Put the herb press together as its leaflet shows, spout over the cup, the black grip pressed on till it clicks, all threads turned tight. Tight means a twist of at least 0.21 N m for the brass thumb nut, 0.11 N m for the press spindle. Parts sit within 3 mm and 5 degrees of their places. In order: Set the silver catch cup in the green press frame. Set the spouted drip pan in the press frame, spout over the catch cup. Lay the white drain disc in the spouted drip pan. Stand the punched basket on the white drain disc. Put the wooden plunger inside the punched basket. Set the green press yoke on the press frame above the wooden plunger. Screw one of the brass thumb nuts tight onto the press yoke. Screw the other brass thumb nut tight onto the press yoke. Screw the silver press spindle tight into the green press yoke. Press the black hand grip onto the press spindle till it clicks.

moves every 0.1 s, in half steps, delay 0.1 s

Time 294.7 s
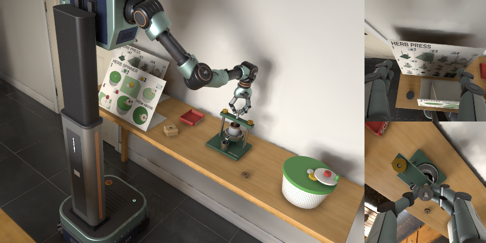C534 R598715609500600500599500514020t500480645i512518646m488517646e534648562 L435673730528587541583500444126t500575645i512426647m488426647e374673663

R498496502500536500500
R498494502500536498500
R498494502500536498500
R500496502500536500500
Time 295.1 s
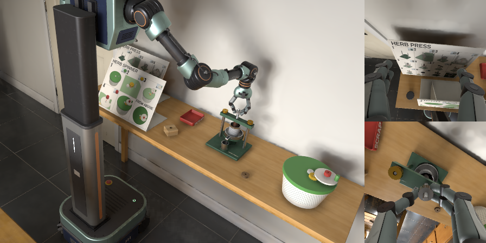C534 R598715609500600500599500487020t500480645i512518646m488517646e534648562 L435673730528587541583500444126t500575645i512426647m488426647e374673663

R500494502500536500500
R500494502500536500500
R500494502502536500500
R500494500502536498500
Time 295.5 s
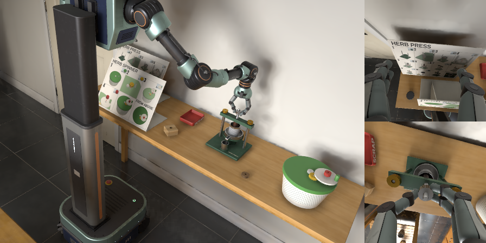C534 R598715609499600499593501464020t500480645i512518646m488517646e534649563 L435673730528587541583500444126t500575645i512426647m488426647e374673663

R500494500500536498500
R500494500500536500500
R500494502500536500500
R500494500500536498500
